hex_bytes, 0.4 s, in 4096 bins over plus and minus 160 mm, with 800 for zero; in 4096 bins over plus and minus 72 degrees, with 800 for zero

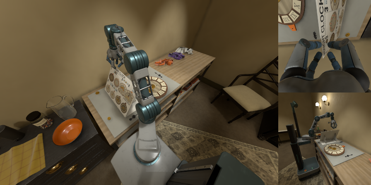R -195 421 690, -13 97 20, -98 -16 14, 33, tips 0 -26 157, 26 0 157, 0 26 158, -26 0 157. Base. Head -41 48. Camera 1566, 0 74 67, 100 0 0

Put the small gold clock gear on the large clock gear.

9DDB3FBF4830854822CB3800800800800800800800800800800800800800800800800800
